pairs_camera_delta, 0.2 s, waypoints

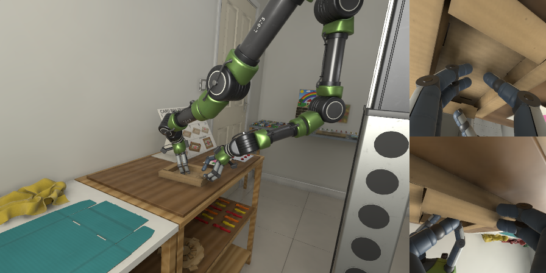R -3 162 989, -69 71 12, 22 36 -91, 48, tips 0 -33 129, 12 32 131, -12 32 131. L -85 151 1050, 24 95 19, 3 -21 98, 16, tips 0 17 145, 12 -16 147, -12 -16 147. Base. Camera 1195, 6 -97 -22

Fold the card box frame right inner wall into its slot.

R: position x=-5 y=+13 z=+3 rotation rx=-9.0 ry=+0.7 rz=-11.1 grip=-2 thumb thumb_x=+0 thumb_y=+0 thumb_z=+0 index index_x=+0 index_y=-4 index_z=+0 middle middle_x=+0 middle_y=+0 middle_z=-1 | L: position x=+0 y=+11 z=+1 rotation rx=+0.7 ry=+0.2 rz=-1.1 grip=+1 thumb thumb_x=+0 thumb_y=+0 thumb_z=+0 index index_x=+0 index_y=-2 index_z=+3 middle middle_x=+0 middle_y=-1 middle_z=+0 | base forward=+0 left=+0 turn_left=+0.0
